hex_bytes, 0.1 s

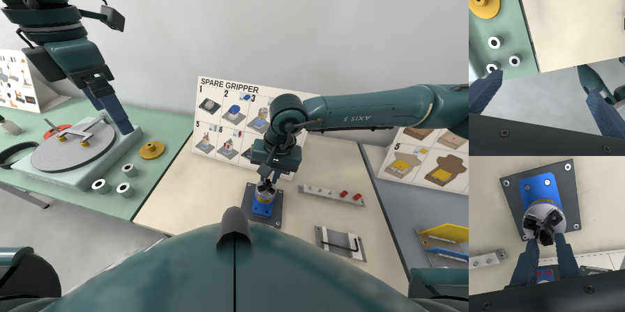R 99 376 254, 0 100 0, -97 0 26, 22. L -239 171 262, -2 100 0, 76 1 -65, 110. Base. Head 0 48. Camera 1345, 0 74 67, 100 0 0

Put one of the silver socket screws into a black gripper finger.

8037FC764800800800CBC800800800800800800000800800800800800
